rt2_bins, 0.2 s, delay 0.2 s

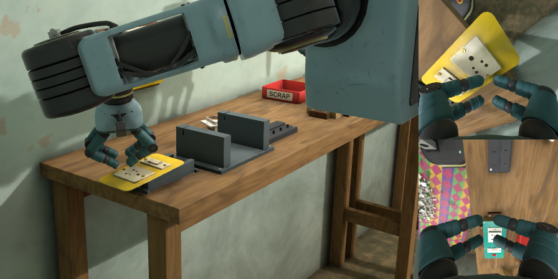R 394 -432 144, 0 0 -100, 100 0 0, 14, tips 19 -15 109, 19 15 109, -19 15 109, -19 -15 110. L 484 136 33, 9 -14 -99, 66 75 -5, 12, tips 19 14 109, 19 -14 109, -19 -14 109, -19 14 109. Base. Camera -313 898 434, 59 -75 -31, -79 -62 0

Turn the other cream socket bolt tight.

0 128 128 128 128 128 128 224 128 128 128 128 128 128 128 128 128 128 128 128 128 133 126 129 133 193 228 128 128 128 128 128 128 128 128 128 128 128 128 128 128 128
